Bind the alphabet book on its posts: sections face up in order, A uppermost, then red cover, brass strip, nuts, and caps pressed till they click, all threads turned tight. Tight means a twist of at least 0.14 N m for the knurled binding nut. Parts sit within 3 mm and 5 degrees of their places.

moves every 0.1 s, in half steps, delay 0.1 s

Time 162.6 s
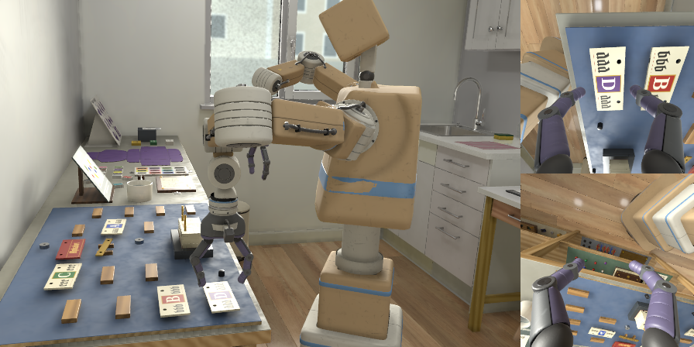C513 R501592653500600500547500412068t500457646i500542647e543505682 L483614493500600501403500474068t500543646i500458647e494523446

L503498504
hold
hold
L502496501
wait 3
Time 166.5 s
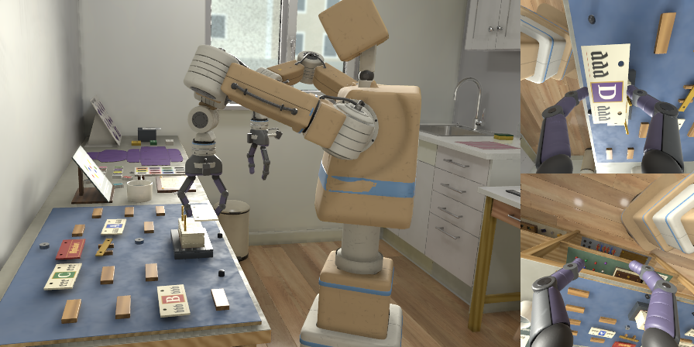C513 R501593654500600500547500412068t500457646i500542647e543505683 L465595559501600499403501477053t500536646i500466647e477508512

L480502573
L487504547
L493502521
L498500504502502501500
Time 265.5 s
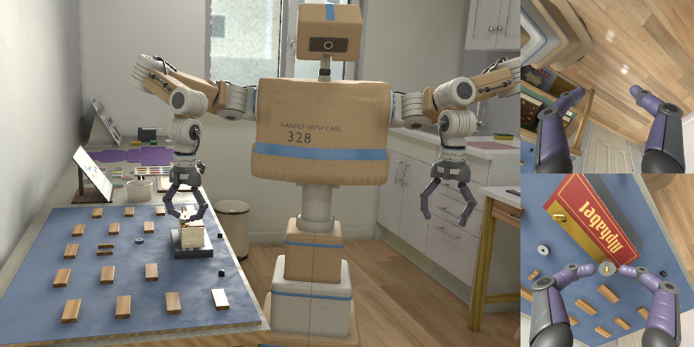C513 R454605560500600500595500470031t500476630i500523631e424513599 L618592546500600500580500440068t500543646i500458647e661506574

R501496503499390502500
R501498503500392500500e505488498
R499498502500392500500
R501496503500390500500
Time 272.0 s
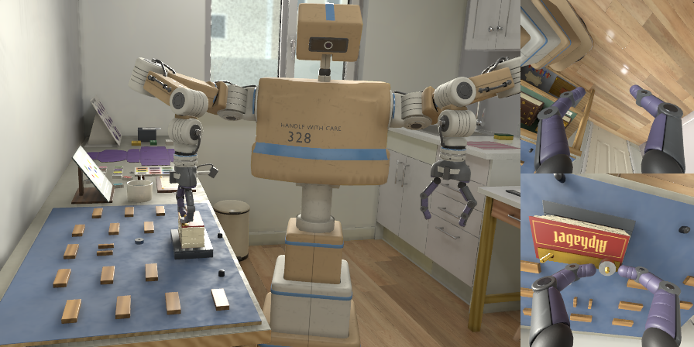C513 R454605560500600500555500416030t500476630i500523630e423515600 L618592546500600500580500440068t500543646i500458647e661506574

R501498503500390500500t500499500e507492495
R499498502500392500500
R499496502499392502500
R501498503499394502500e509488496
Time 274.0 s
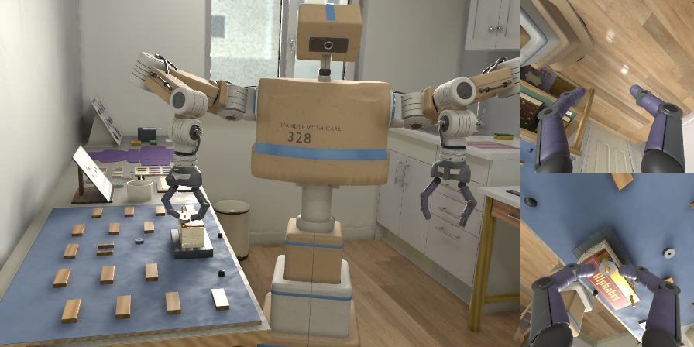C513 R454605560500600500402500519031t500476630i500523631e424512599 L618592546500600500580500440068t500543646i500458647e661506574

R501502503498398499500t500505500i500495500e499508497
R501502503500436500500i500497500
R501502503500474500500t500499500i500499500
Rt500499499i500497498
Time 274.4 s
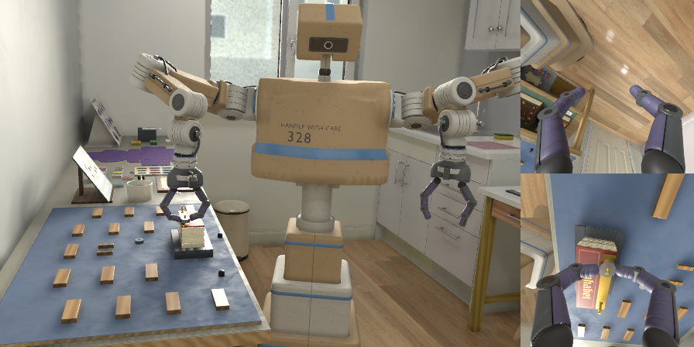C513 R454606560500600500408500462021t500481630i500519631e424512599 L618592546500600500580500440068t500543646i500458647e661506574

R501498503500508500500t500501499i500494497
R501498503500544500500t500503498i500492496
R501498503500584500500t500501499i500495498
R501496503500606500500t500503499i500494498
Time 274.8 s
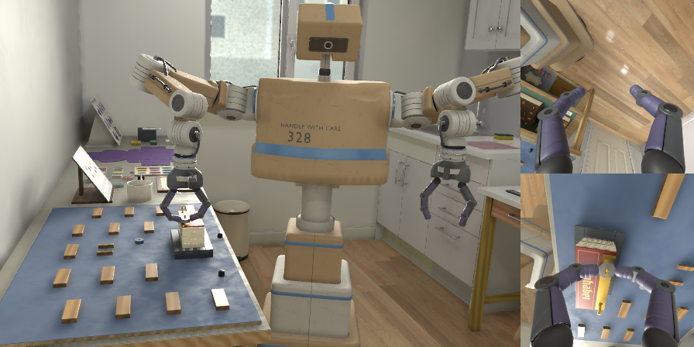C513 R454606560500600500402500481020t500481629i500517630e424514599 L618592546500600500580500440068t500543646i500458647e661506574

R501496503500608500500i500494498
R502498501500608500500t500504499i500493498e502502496
R502498501500606500500i500492497
R502496501500608500500
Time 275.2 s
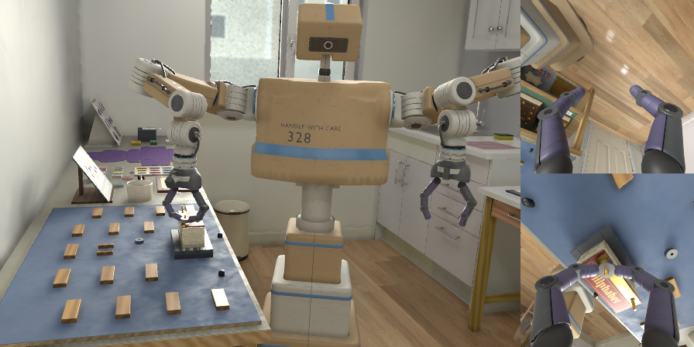C513 R453606560501600500417501555019t500481629i500517630e423515599 L618592546500600500580500440068t500543646i500458647e661506574

R502496501500610500500t500504499
R500498500500608500500e503504495
R500498500500610500500t500503499i500493497
R499498502500608500500i500494497
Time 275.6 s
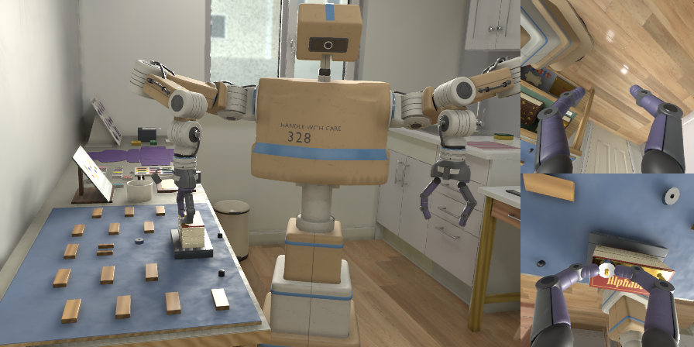C513 R454606560501600500480500598019t500481630i500517631e422516599 L618592546500600500580500440068t500543646i500458647e661506574

R499498502500610500500t500502499
R499498502502610501500i500495498e502500496
R501498503502606501500
R502496501500608500500e505496496
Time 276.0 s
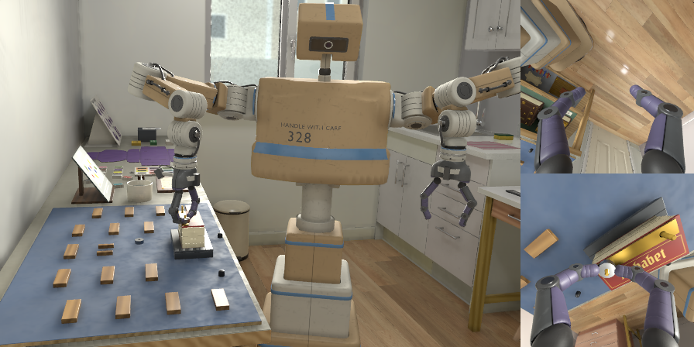C513 R454606560500600500556500583019t500481630i500517631e422517599 L618593546500600500580500440068t500543646i500458647e661506574

R499498502500608500500e503490499
R499498502500608500500
R499498502500608500500
R499498502500608500500e499508497
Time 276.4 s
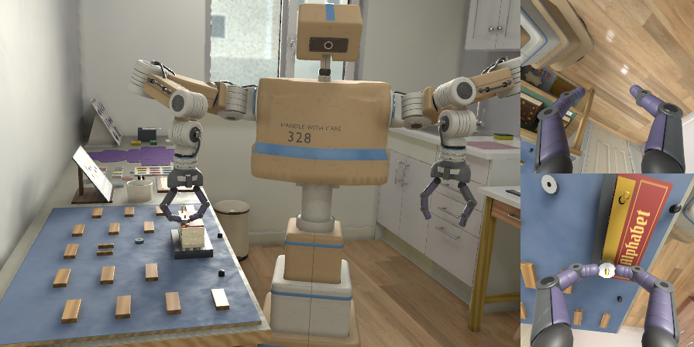C513 R454606560500600500598500520020t500481630i500517631e422517599 L618592546500600500580500440068t500543646i500458647e661506574

R499498502501608498500e501500498
R499498502501608498500e506490496
R501498503500610500500
R501496503500608500500t500501500
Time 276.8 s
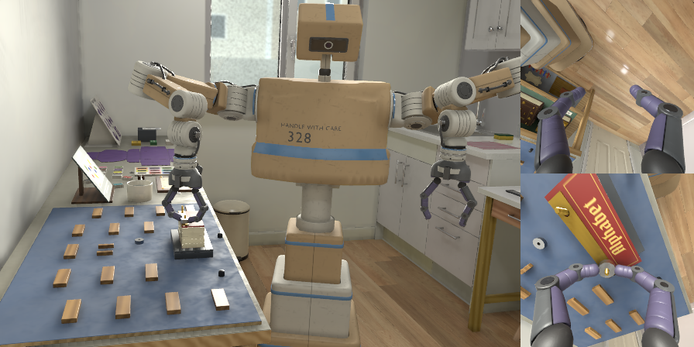C513 R454606560500600500584500445020t500481630i500517631e423516599 L618592546500600500580500440068t500543646i500458647e661506574

R500498504500608500500e498506499
R498498504500606500500
R501498503500608500500t500502499e504494497
R501498503500608500500
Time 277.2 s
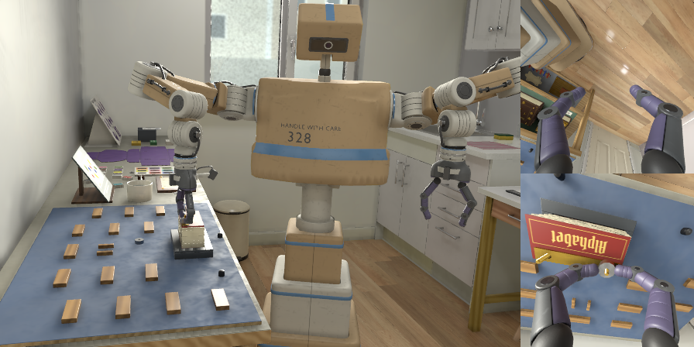C513 R454606560500600500521500402020t500481630i500517631e423517599 L618592546500600500580500440068t500543646i500458647e661506574

R501496503500602500500e501498498
R501498503500564500500
R501498503498524499500
hold
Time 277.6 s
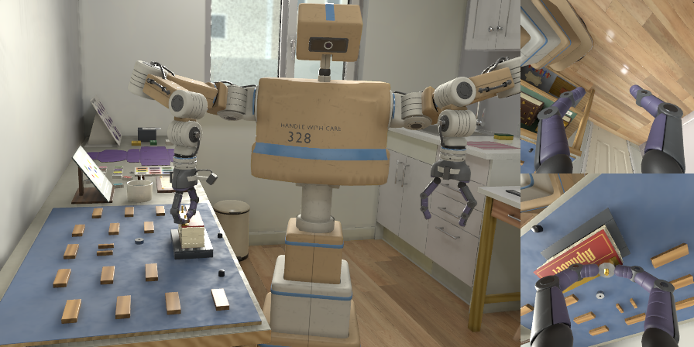C513 R454606560500600500464500407020t500481630i500517631e422517599 L618592546500600500580500440068t500543646i500458647e661506574

R501496503500500500500
hold
hold
R501498503500504500500i500496498
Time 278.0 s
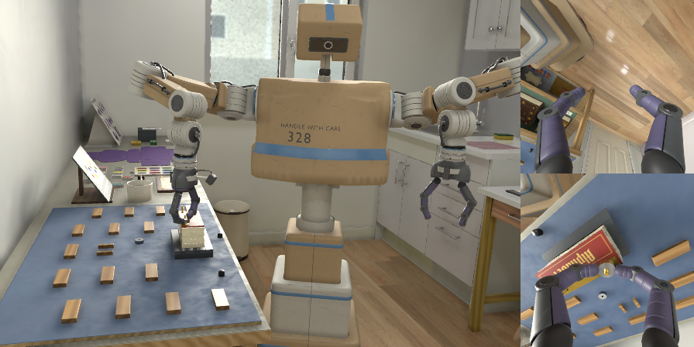C513 R454606560500600500463500407020t500481630i500517631e423517599 L618592546500600500580500440068t500543646i500458647e661506574

R501496503500506500500t500501500i500498500
R501494503500506500500t500499500i500501500
R501492503498496499500t500496500i500503500
R501492503497456501500t500494500i500505499
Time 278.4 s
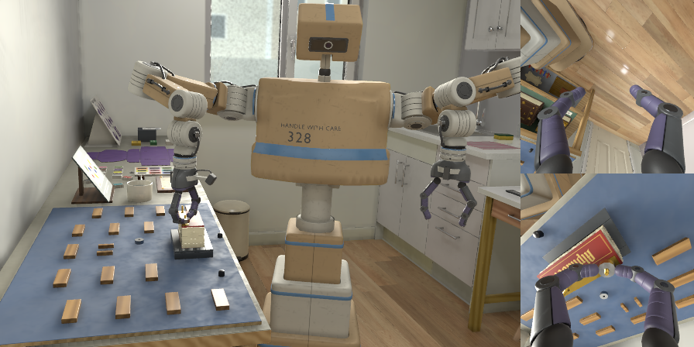C513 R454606560500600500460500408022t500480630i500518631e422517600 L618592546500600500580500440068t500543646i500458647e661506574

R501492503499416502500t500496500e506488496
R501494503500396500500t500499500i500504500e509486496
R501494503500392500500i500502500
R501496503500390500500
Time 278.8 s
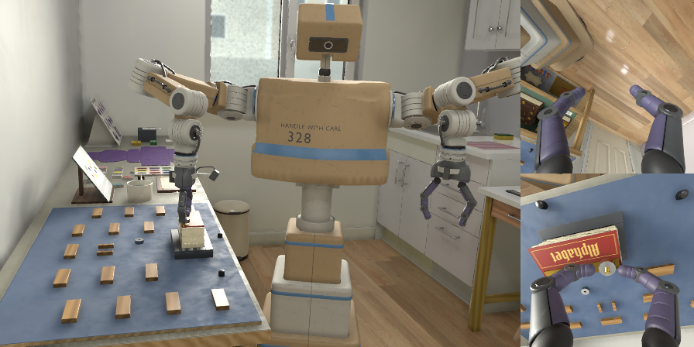C513 R454605560500600500518500402031t500476630i500523631e423515600 L618593546500600500580500440068t500543646i500458647e661506574

R501496503500390500500
R499496502500390500500e510488494
R499498502499390502500
R502498501499394502500
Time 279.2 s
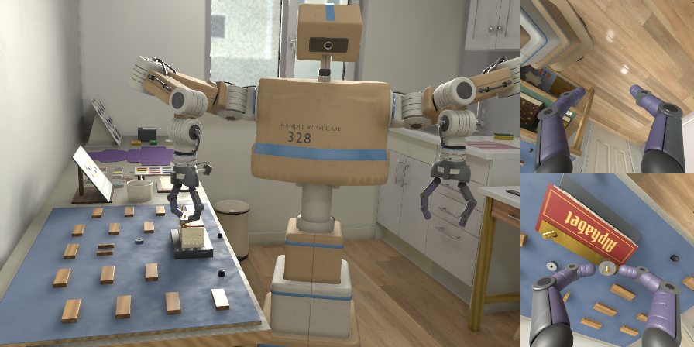C513 R453604560500600500583500444031t500476630i500523631e424513600 L618592546500600500580500440068t500543646i500458647e661506574

R501498503500390500500
R501496503500390500500e506490496
R499496502500392500500
R502496501500390500500e503504495
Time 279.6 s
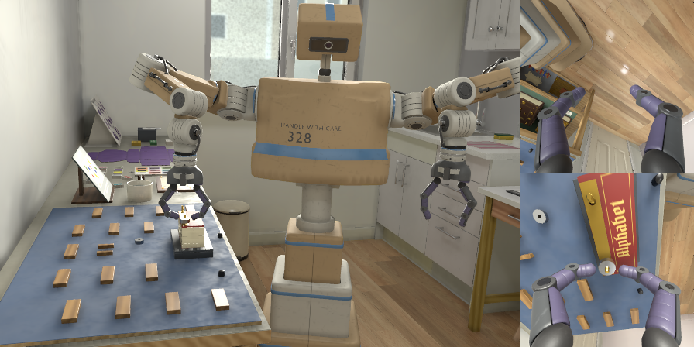C513 R454604560500600500598500518031t500476630i500523631e424511599 L618592546500600500580500440068t500543646i500458647e661506574

R501498503500390500500
R501500503500390500500
R501498503498392499500
R501500503498392499500
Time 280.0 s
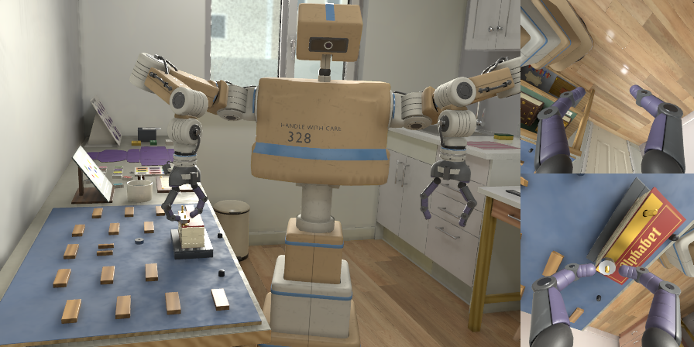C513 R454605560500600500556500583031t500476630i500523631e424512599 L618592546500600500580500440068t500543646i500458647e661506574

R501502503499390502500t500505500i500495500
R499502502499392502500
R499500502500398500500t500505500i500495500
R501500503500436500500i500497500
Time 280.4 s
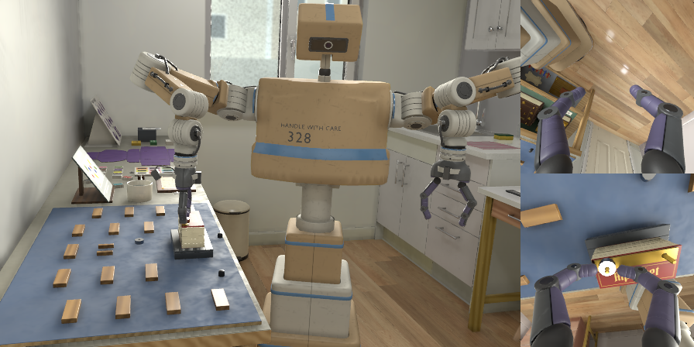C513 R454605560500600500481500598023t500480630i500520631e425511599 L618592546500600500580500440068t500543646i500458647e661506574

R501502503500474500500t500500499i500496498
Rt500505496i500488493
R501500503498506499500t500510494i500481489
R501498503498540499500t500511494i500481489
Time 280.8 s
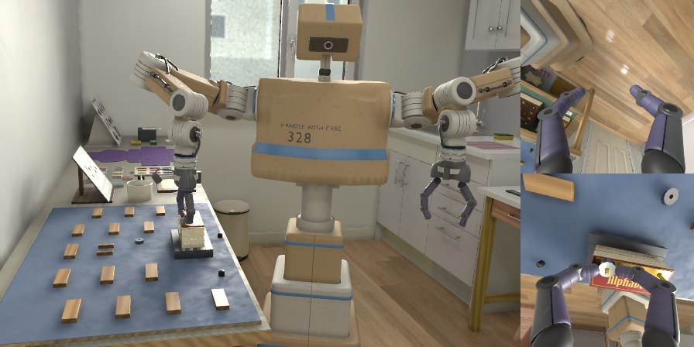C513 R454606560500600500462500593019t500482629i500517629e424511599 L618592546500600500580500440068t500543646i500458647e661506574

R501498503500576500500t500512494i500480489
R502498501502594501500t500513493i500479489
R499498502500598500500
R499498502500600500500
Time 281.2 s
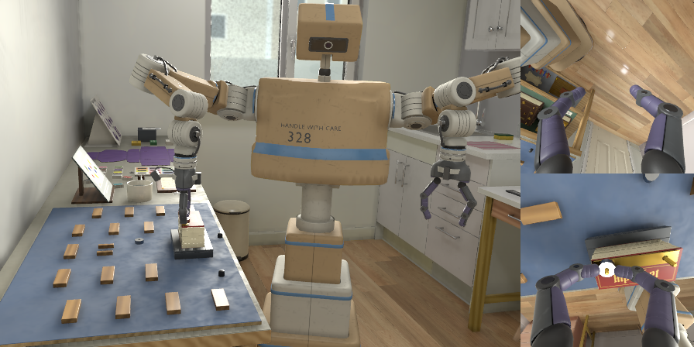C513 R454606560500600500514500599019t500482629i500517630e424514599 L618592546500600500580500440068t500543646i500458647e661506574

R501500503500598500500
R501500503500596500500e503504495
R499500502500596500500
R499500502501598498500
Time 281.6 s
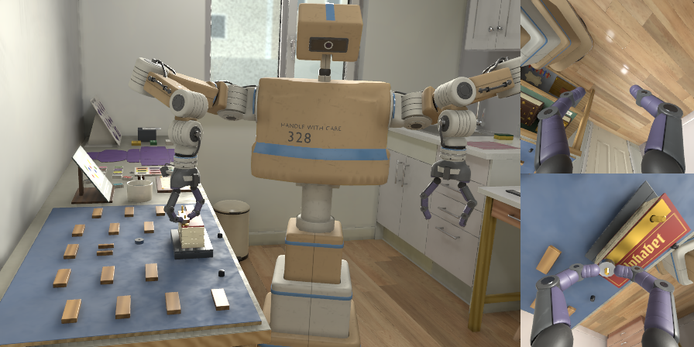C513 R454606560500600499575500566018t500482629i500517630e423515599 L618592546500600500580500440068t500543646i500458647e661506574

R501500503501598498500
R501500503500600500500
R501500503500598500500e502504496
R501500503500596500500
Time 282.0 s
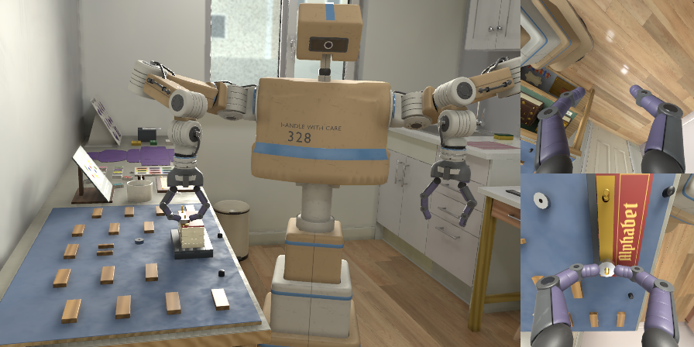C513 R454606560500600500600500501018t500482629i500517630e422517599 L618592546500600500580500440068t500543646i500458647e661506574

R501500503500592500500
R500500504501560498500
hold
R500500504500504500500
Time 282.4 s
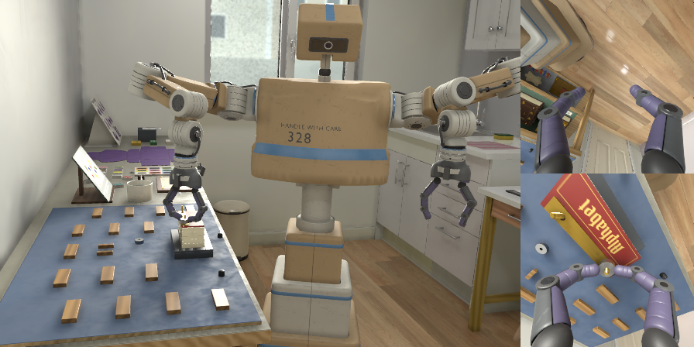C513 R454606560500600500587499451018t500482629i500517630e422518599 L618592546500600500580500440068t500543646i500458647e661506574

hold
hold
R501500503500524500500e507490495
R501500503500550500500
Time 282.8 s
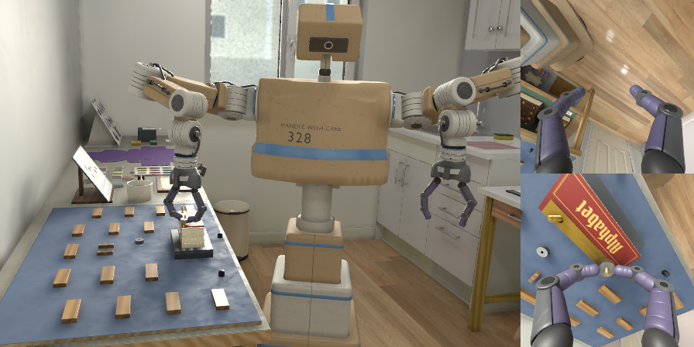C513 R454606560500600500586500449018t500482629i500517630e422517599 L618592546500600500580500440068t500543646i500458647e661506574

R501498503500562500500e504494497
R500500504501564498500
R500500504500564500500
R501498503500562500500
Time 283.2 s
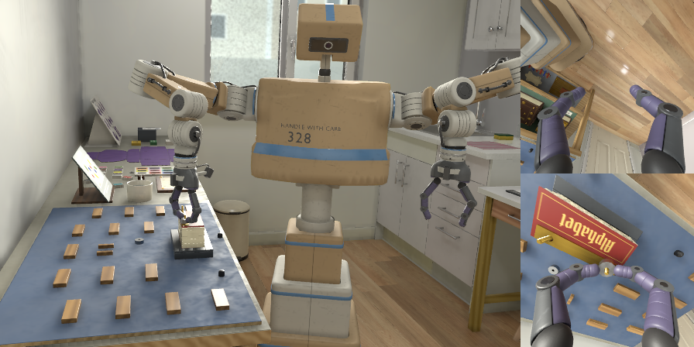C513 R454606560500600500556500417018t500482629i500517630e423517599 L618592546500600500580500440068t500543646i500458647e661506574

R501498503500554500500
R501500503500544500500
R501500503500540500500e501496498
R501500503500538500500
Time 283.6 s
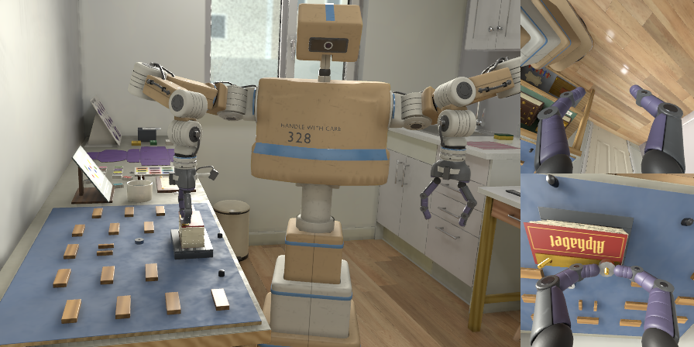C513 R454606560500600500523500403019t500482629i500517630e422517599 L618592546500600500580500440068t500543646i500458647e661506574

R501498503500524500500
R501500503500510500500
hold
hold
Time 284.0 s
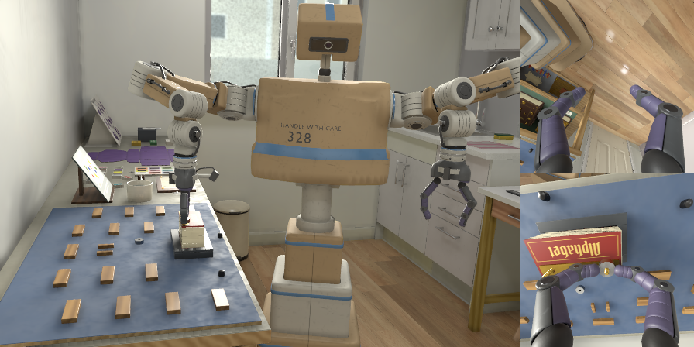C513 R454606560500600500509500400019t500482630i500517630e422517599 L618592546500600500580500440068t500543646i500458647e661506574

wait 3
R501500503500506500500t500507497i500488495
R501500503500508500500t500501500i500499500
Rt500498500i500502500
R501500503t500496500i500504500
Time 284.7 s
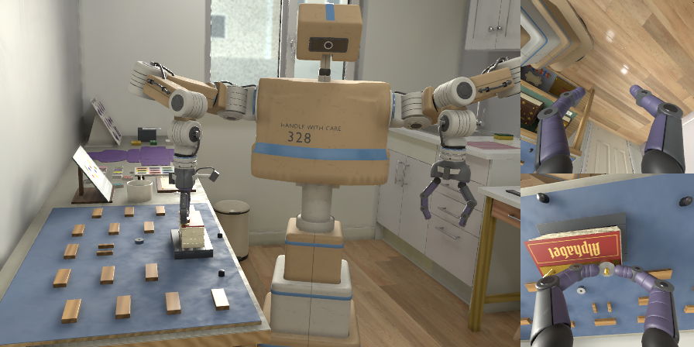C513 R454606560500600500506500400020t500481630i500518631e422517599 L618592546500600500580500440068t500543646i500458647e661506574

R501500503498502499500t500494500i500506500
Rt500494501i500506500
R501496503500500500500t500498500i500503500
hold
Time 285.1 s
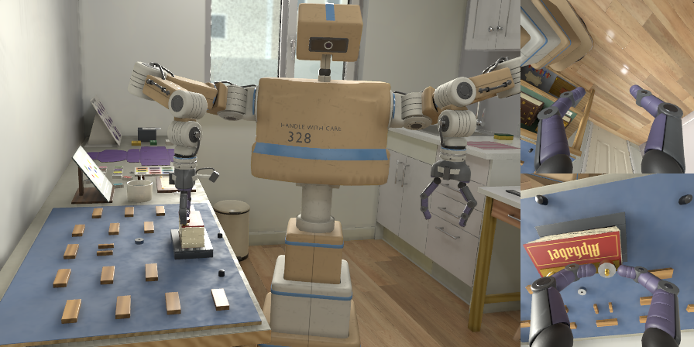C513 R454606560500600500504500400032t500475630i500524631e422517599 L618592546500600500580500440068t500543646i500458647e661506574

hold
R499484502t500499500i500501500e504486500
R498472504500498500500e504474505
R484470510500490500500e497476514
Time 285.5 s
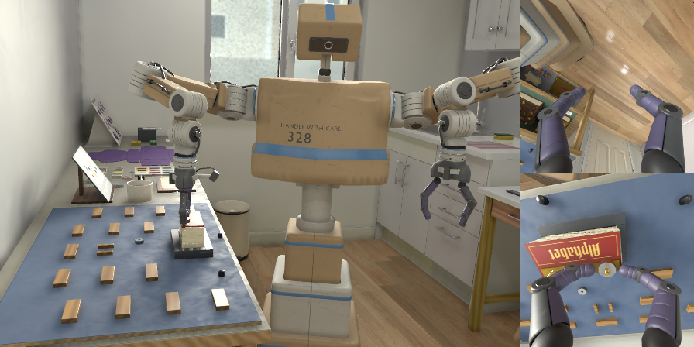C513 R453604560500600500505500400033t500475630i500524631e423515600 L618592546500600500580500440068t500543646i500458647e661506574

R468478518500480500500i500501500
R455500522500472500500
R449522525500468500500
R444532525500464500500
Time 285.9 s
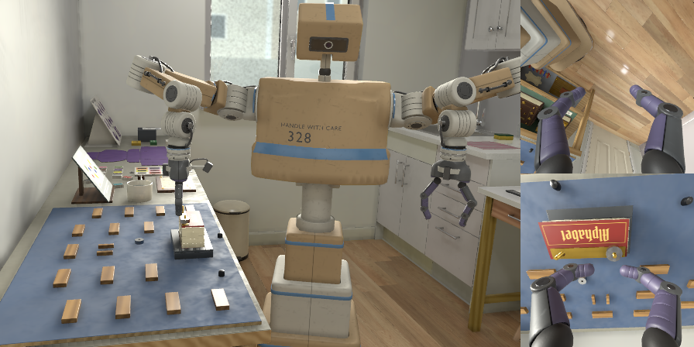C513 R447602564501600500520500402035t500474630i500525631e418515607 L618592546500600500580500440068t500543646i500458647e661506574

R444532525499464502500
R446532526499464502500
R446532526499466502500
R446530526499466502500
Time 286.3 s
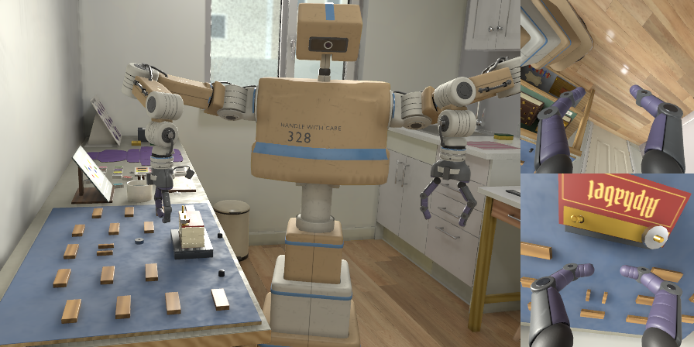C513 R435610569501600500545499411035t500474630i500525631e413521615 L618592546500600500580500440068t500543646i500458647e661506574

R446532526501466503500
R450530524502466501500
R452526523500468500500
R466518518499476502500
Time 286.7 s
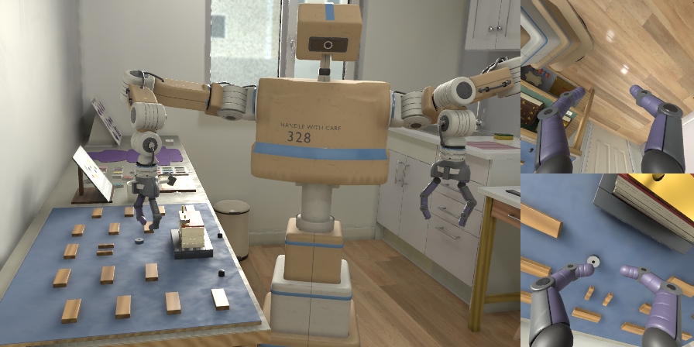C513 R424617574501600500565500424035t500474630i500525631e410525621 L618592546500600500580500440068t500543646i500458647e661506574

R477512513499486502500
R490504506
R498498504500498500500
hold
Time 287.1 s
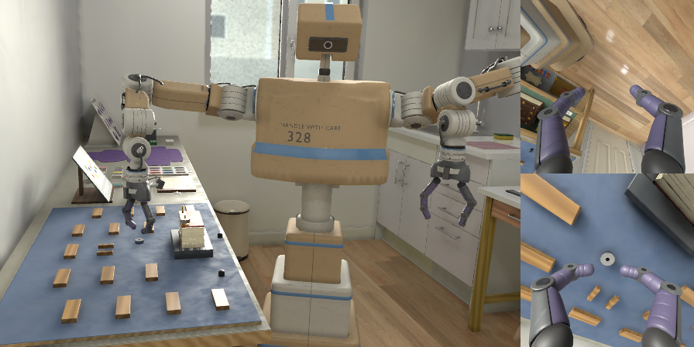C513 R419620576500600500572500431035t500474630i500525631e409526623 L618592546500600500580500440068t500543646i500458647e661506574

hold
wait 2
R504496500
hold
hold
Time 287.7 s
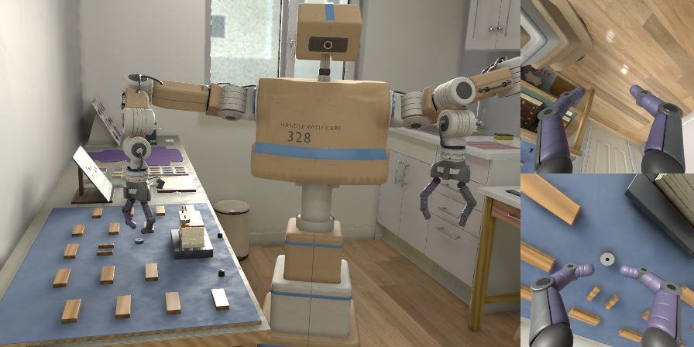C513 R419619576500600500572500431035t500474630i500525631e409526623 L618592546500600500580500440068t500543646i500458647e661506574

hold
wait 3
R501508503500502500500
R501518503499504502500e502516492
R501528503499504502500e498524495
